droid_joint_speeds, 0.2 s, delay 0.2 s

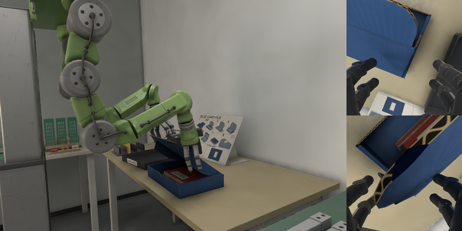R joints -1 -12 13 111 154 113 94, 468 -147 142, 34 19 -92, 56 75 36, 93, tips 18 -56 146, 18 53 146, -18 51 147, -18 -51 147. L joints -1 -11 32 98 136 139 59, 476 153 185, 19 -15 -97, -27 94 -20, 89, tips 18 53 147, 18 -52 147, -18 -51 147, -18 52 147. Torso joints 813. Base. Camera -34 -911 388, 47 88 -7, 88 -47 -4

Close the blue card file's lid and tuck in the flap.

[0.03, -0.05, 0.04, -0.01, 0.02, -0.02, -0.02, 0.00, 0.000, -0.019, -0.002, 0.000, 0.029, -0.010, 0.000, 0.017, -0.002, 0.000, -0.017, -0.002, -0.34, 0.01, 0.58, -0.62, -0.87, 0.68, -1.67, 0.06, 0.000, 0.000, 0.000, 0.000, 0.000, 0.000, 0.000, 0.000, 0.000, 0.000, 0.000, 0.000, 0.001, 0.000, 0.000, 0.00]
